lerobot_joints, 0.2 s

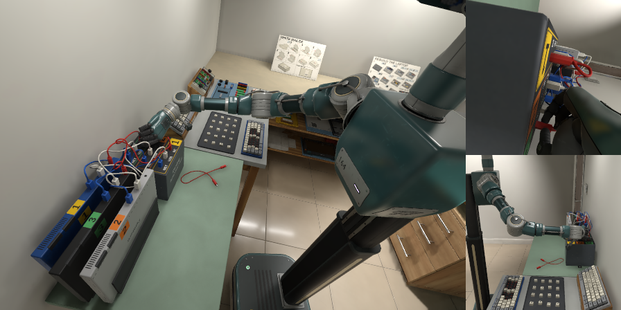R joints 37 46 -33 59 124 -55 -152, 677 -290 161, 85 20 -48, -19 98 7, 0, tips 13 36 106, 18 56 108, 7 45 63, -10 43 56, -22 42 51. Torso joints 793. Base. Camera 440 328 716, -14 -72 -68, -99 4 16
{"j1.pos": 37.1, "j2.pos": 45.6, "j3.pos": -32.6, "j4.pos": 59.4, "j5.pos": 124.4, "j6.pos": -55.2, "j7.pos": -152.3, "grip.pos": 0, "thumb_x.pos": 13.4, "thumb_y.pos": 36.3, "thumb_z.pos": 105.5, "index_x.pos": 18.5, "index_y.pos": 56.3, "index_z.pos": 108.4, "middle_x.pos": 6.6, "middle_y.pos": 44.9, "middle_z.pos": 62.9, "ring_x.pos": -10.3, "ring_y.pos": 43.1, "ring_z.pos": 55.6, "little_x.pos": -22.3, "little_y.pos": 42.2, "little_z.pos": 51.0, "t1.pos": 792.9, "forward.pos": 0.0, "left.pos": 0.0, "turn_left.pos": 0.0}

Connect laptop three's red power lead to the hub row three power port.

{"j1.pos": 36.8, "j2.pos": 45.3, "j3.pos": -32.8, "j4.pos": 58.7, "j5.pos": 124.2, "j6.pos": -55.3, "j7.pos": -152.9, "grip.pos": 0, "thumb_x.pos": 20.2, "thumb_y.pos": 58.5, "thumb_z.pos": 91.5, "index_x.pos": 23.6, "index_y.pos": 34.6, "index_z.pos": 91.2, "middle_x.pos": 6.7, "middle_y.pos": 44.7, "middle_z.pos": 63.0, "ring_x.pos": -10.4, "ring_y.pos": 43.2, "ring_z.pos": 55.2, "little_x.pos": -21.6, "little_y.pos": 41.8, "little_z.pos": 51.2, "t1.pos": 792.4, "forward.pos": 0.0, "left.pos": 0.0, "turn_left.pos": 0.0}
